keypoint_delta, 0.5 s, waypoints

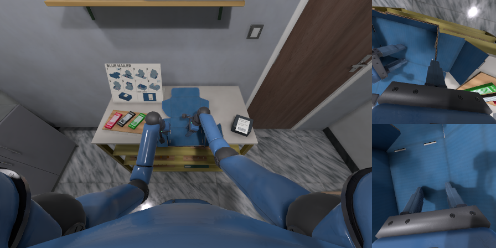R 10 809 505, -43 90 -1, -2 0 100, 55. L -126 729 445, 14 96 25, -99 15 -2, 0. Base. Head 0 55. Camera 1628, 0 82 58, 100 0 0

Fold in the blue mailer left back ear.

R499510500502499495502500504 L442515587537493506535487506 B500500500 E500500
